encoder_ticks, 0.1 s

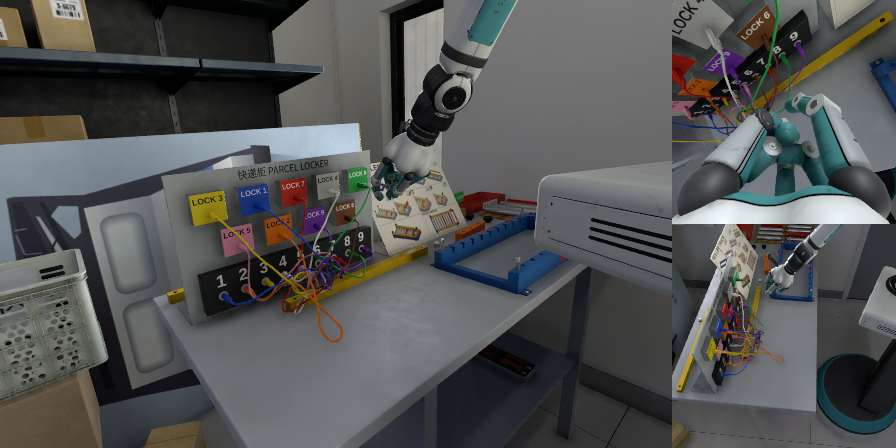R joints -21 19 127 116 3 60, 579 207 235, 53 24 -81, -74 -35 -58, 26, tips 0 17 122, 15 -5 147, -15 -21 74, 13 -15 97, -16 -5 146. Torso joints 765. Base. Camera -130 504 386, 94 -23 -27, -26 -96 -7
1814,2264,3490,3370,2080,2731,26,0,17,122,15,-5,147,-15,-21,74,13,-15,97,-16,-5,146,765,0,0,2048

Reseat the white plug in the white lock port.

1798,2254,3485,3417,2057,2688,32,0,28,102,15,-5,146,-13,-19,89,13,-17,93,-15,-5,146,765,0,0,2048
